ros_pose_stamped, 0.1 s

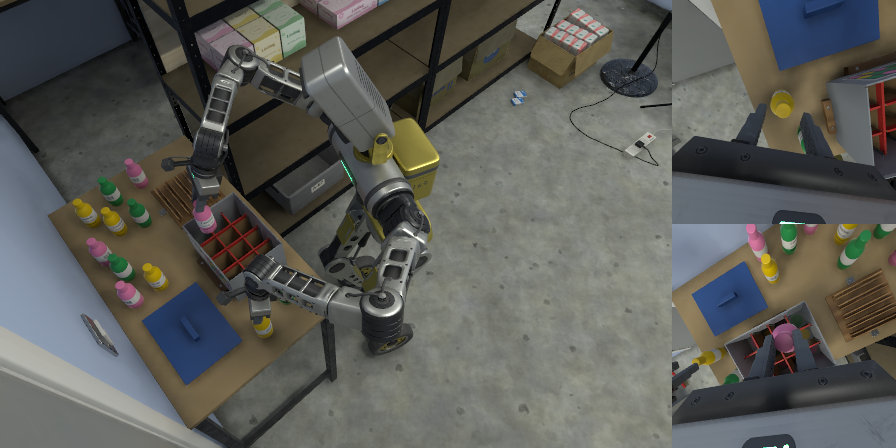R 506 -74 283, 38 2 -93, 6 -100 0, 25. L 458 216 160, 20 -4 -98, -19 -98 0, 48. Base. Camera 423 713 1295, -19 -49 -85, -92 38 -2
right_pose: {position: {x: 0.5062, y: -0.0737, z: 0.2830}, orientation: {x: -0.981, y: -0.030, z: -0.193, w: 0.005}}
right_gripper: {position: 0.0249}
left_pose: {position: {x: 0.4581, y: 0.2157, z: 0.1596}, orientation: {x: 0.990, y: -0.095, z: 0.104, w: 0.010}}
left_gripper: {position: 0.0482}
base: {forward: 0.0000, left: 0.0000, turn_left: 0.000}

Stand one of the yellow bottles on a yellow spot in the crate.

right_pose: {position: {x: 0.4557, y: -0.0545, z: 0.2820}, orientation: {x: -0.981, y: -0.030, z: -0.190, w: 0.005}}
right_gripper: {position: 0.0208}
left_pose: {position: {x: 0.4580, y: 0.2158, z: 0.1595}, orientation: {x: 0.990, y: -0.095, z: 0.104, w: 0.009}}
base: {forward: -0.0002, left: 0.0000, turn_left: 0.000}
